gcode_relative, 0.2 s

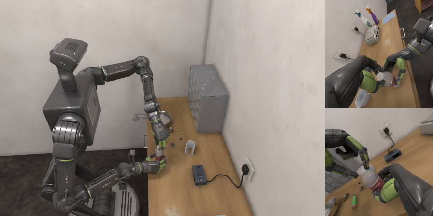R 417 -69 68, 42 85 -33, 89 -45 -1, 40, tips 15 19 124, 22 75 125, 4 75 125, -12 73 122, -28 72 109. L 420 -62 147, 0 0 -100, -44 90 0, 20, tips 16 -28 124, 24 -64 126, 6 -64 125, -9 -41 57, -21 -41 52. Camera 391 -919 1074, 5 79 -61, 100 -7 -1

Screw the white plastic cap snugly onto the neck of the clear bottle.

T1 G91 G1 X0.0 Y0.0 Z0.0 A0.0 B0.0 C0.0 S26.0
T2 G91 G1 X0.7 Y-0.4 Z0.3 A-0.1 B-0.4 C-12.1 S5.2
T2 M100 (ring) -0.9 -0.7 -0.7
